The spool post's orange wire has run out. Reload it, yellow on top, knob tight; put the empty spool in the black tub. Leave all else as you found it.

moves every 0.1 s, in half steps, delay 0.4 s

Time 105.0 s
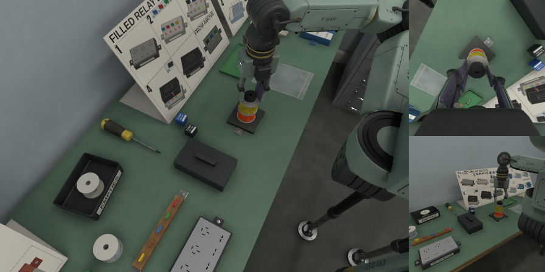C558 R530643373500600500405500468041e616601390

R500500500500398500500e502496499
R500500500500398500500e502496499
R500500500500396500500e503496498
R500500500500396500500e500502500
R500500500500398500500e502498499
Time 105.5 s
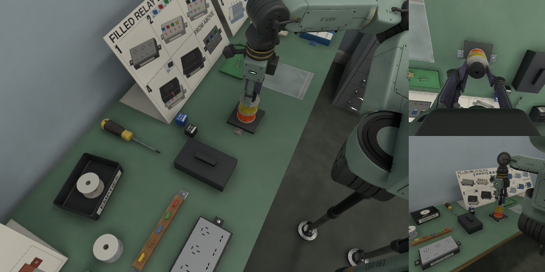C558 R530643373500600500473500404041e616601390

R500500500500398500500e498502501
R500500500500396500500e498502501
R500500500500398500500e500500500
R500500500500398500500e501504502
R500500500500398500500e502498499
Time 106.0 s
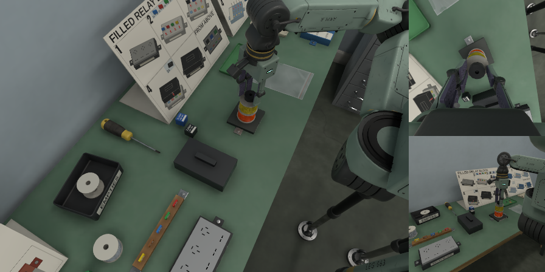C558 R530643373500600500564500424041e616601390

R500500500500404500500e497508504
R500500500500442500500
R500500500
hold
R500500500500500500500
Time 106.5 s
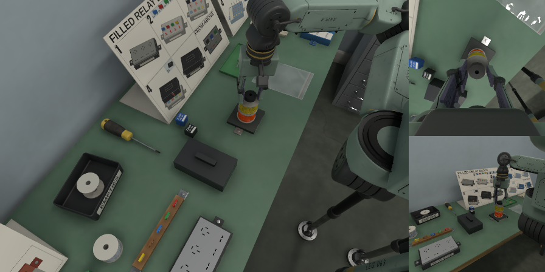C558 R530643373500600500599500512041e616601390

hold
R500500500500504500481
R500500500500520500500
R500500500500540500500
R500500500499568498500
R500500500500592500500e514446472
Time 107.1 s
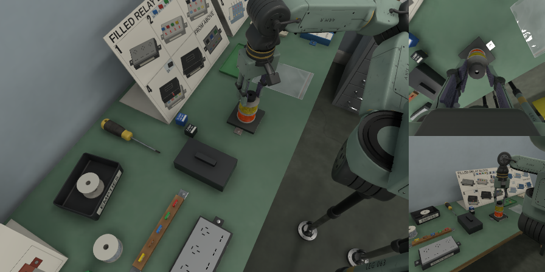C558 R530643373500600500593500537041e616603391

R500500500500600500500e514448472
R500500500500602500500e506476485
R500500500500602500500e499504503
R500500500500604500500e498502501
R500500500500602500500e499496498
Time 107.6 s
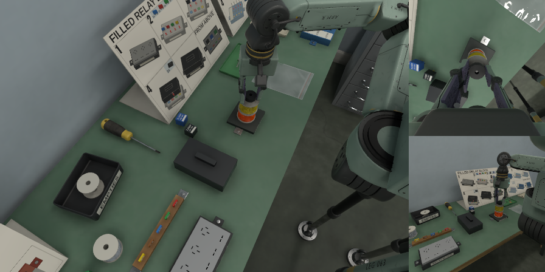C558 R530643373500600500599500488032e618595387

R498500501500604500500e497498499
R498500501500602500500e498500501
R498500501500602500500e497502502
R498500501500602500500e497502502
R498500501500602500500e498494497
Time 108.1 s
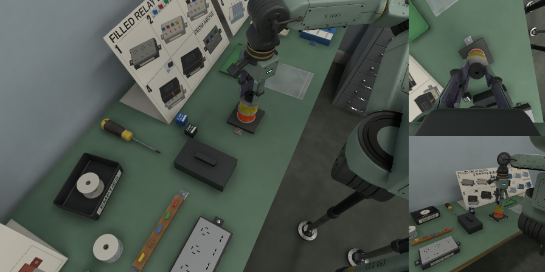C558 R530643373500600500546500411032e619592386

R498500501500602500500e497498499
R498500501500604500500e497506504
R499500503500602500500e497498499
R499500503500604500500e498500501
R499500503500604500500e499496498
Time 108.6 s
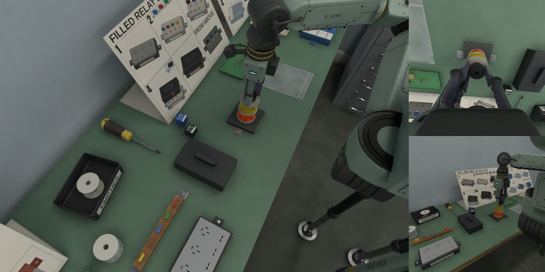C558 R530643373500600500453500412032e619592385

R499500503500600500500e499496498
R499500503500590500500e497504502
R501500502500576500500e497508504
R501500502500562500500
R501500502500544500500
